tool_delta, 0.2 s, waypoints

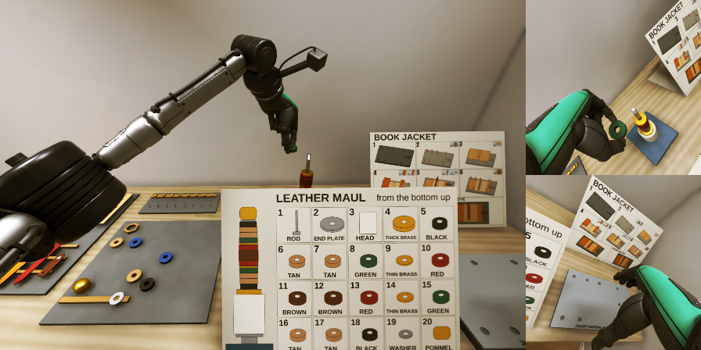R 445 213 190, 0 100 0, 33 0 95, 96, tips 15 -12 123, 21 106 124, 4 106 125, -13 107 122, -28 104 102. L 67 181 472, 15 99 -8, -38 -2 -92, 17, tips 15 -24 124, 15 -67 125, 7 -44 63, -10 -42 56, -22 -42 51. Base. Camera 464, -1 49 87, 100 1 0

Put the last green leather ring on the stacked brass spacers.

R500500500500500500500 L515476507501500497485t501491498i501508498r500500500l500500500
